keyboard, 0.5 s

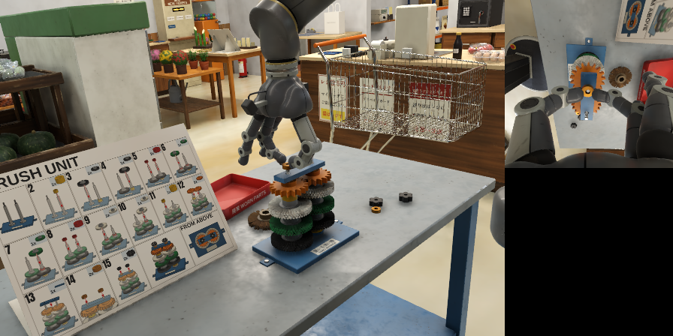R 43 311 834, 0 100 2, -67 -2 75, 13, tips 0 -21 158, 30 100 174, 0 15 160, -30 100 173. Base. Camera 1306, -3 35 94, 100 9 0

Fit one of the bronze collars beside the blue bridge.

> f10 x13
